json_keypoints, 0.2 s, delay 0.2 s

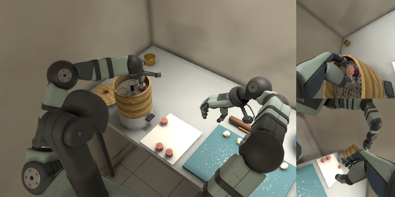R 495 -160 261, -2 14 -99, -8 99 14, 34, tips 13 16 104, 18 62 106, 3 63 105, -11 63 102. L 603 178 206, 0 0 -100, -87 -49 0, 41, tips 13 -12 104, 20 -66 105, 6 -66 105, -8 -34 52. Base. Camera -144 -306 1022, 60 37 -72, 46 -89 -7
{"right": {"points": [497.6, -176.4, 380.0, 497.5, -186.7, 257.4, 492.9, -133.1, 265.0], "thumb": [12.7, 15.6, 104.5], "index": [17.6, 62.3, 105.6], "middle": [3.3, 62.7, 105.4], "ring": [-10.8, 62.9, 102.1]}, "left": {"points": [603.1, 177.4, 325.6, 576.2, 162.8, 205.5, 629.9, 192.7, 205.6], "thumb": [13.0, -12.3, 104.3], "index": [19.9, -66.3, 105.1], "middle": [5.6, -66.3, 104.8], "ring": [-8.1, -34.5, 51.6]}, "base": [0.0, 0.0, 0.000]}

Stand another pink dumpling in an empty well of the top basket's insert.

{"right": {"points": [497.1, -176.4, 380.2, 497.0, -186.7, 257.6, 492.4, -133.0, 265.2], "thumb": [12.8, 14.9, 104.9], "index": [17.6, 61.6, 105.9], "middle": [3.3, 62.8, 105.9], "ring": [-10.8, 63.0, 102.1]}, "left": {"points": [598.8, 140.2, 361.1, 570.2, 126.4, 241.1, 627.4, 154.8, 241.2], "thumb": [13.1, -10.9, 104.3], "index": [19.9, -67.1, 105.1], "middle": [5.5, -67.2, 104.8], "ring": [-8.2, -33.9, 54.5]}, "base": [0.1, 0.1, 0.000]}
